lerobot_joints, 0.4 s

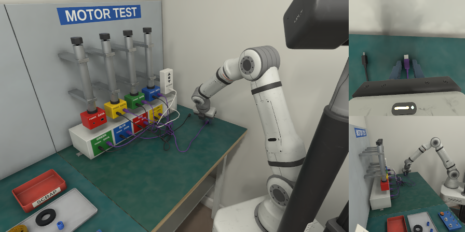R joints -10 27 106 -43 39 92, 637 9 18, 33 -38 -87, -75 -66 0, 30. Torso joints 329. Base. Camera -269 484 616, 83 -26 -49, -30 -95 0
{"j1.pos": -10.5, "j2.pos": 27.1, "j3.pos": 106.1, "j4.pos": -43.2, "j5.pos": 38.9, "j6.pos": 91.9, "grip.pos": 27, "t1.pos": 328.6, "forward.pos": 0.0, "left.pos": 0.0, "turn_left.pos": 0.0}

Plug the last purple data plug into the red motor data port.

{"j1.pos": -10.5, "j2.pos": 27.2, "j3.pos": 106.1, "j4.pos": -43.4, "j5.pos": 38.7, "j6.pos": 92.1, "grip.pos": 0, "t1.pos": 328.6, "forward.pos": 0.2, "left.pos": 0.0, "turn_left.pos": 0.0}
